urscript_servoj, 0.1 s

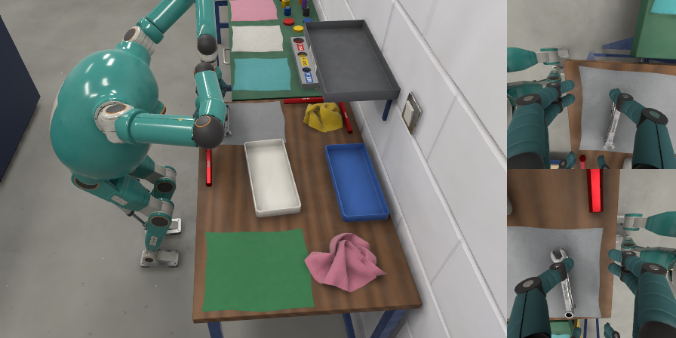R joints 122 59 -73 130 104 -88 -82, 356 -77 53, 0 -1 -100, -100 -1 0, 50, tips 0 -35 146, 12 32 147, -12 33 147. L joints 148 64 -105 132 -68 68 88, 361 100 55, 0 0 -100, 100 0 0, 51, tips 0 35 146, 12 -33 147, -12 -33 147. Torso joints 367. Base. Camera 460 -1210 1045, 3 68 -74, 100 -6 -1
servoj([2.1344, 1.0225, -1.2794, 2.2675, 1.8203, -1.5359, -1.4268]) # right
rq_move(153) # right
set_thumb([0.000, -0.035, 0.146]) # right
set_index([0.012, 0.032, 0.147]) # right
set_middle([-0.012, 0.033, 0.147]) # right
servoj([2.5869, 1.1183, -1.8260, 2.2974, -1.1868, 1.1838, 1.5405]) # left
rq_move(152) # left
set_thumb([0.000, 0.035, 0.146]) # left
set_index([0.012, -0.033, 0.147]) # left
set_middle([-0.012, -0.033, 0.147]) # left
set_torso([0.367])
set_base([0.000, 0.000, 0.0000])

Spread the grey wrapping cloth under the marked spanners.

servoj([2.1201, 1.0269, -1.2831, 2.2752, 1.8045, -1.5267, -1.4330]) # right
rq_move(171) # right
set_thumb([0.000, -0.030, 0.146]) # right
set_index([0.012, 0.027, 0.147]) # right
set_middle([-0.012, 0.028, 0.147]) # right
servoj([2.5767, 1.0969, -1.8280, 2.2978, -1.2013, 1.1690, 1.5612]) # left
rq_move(170) # left
set_thumb([0.000, 0.030, 0.146]) # left
set_index([0.012, -0.028, 0.147]) # left
set_middle([-0.012, -0.028, 0.147]) # left
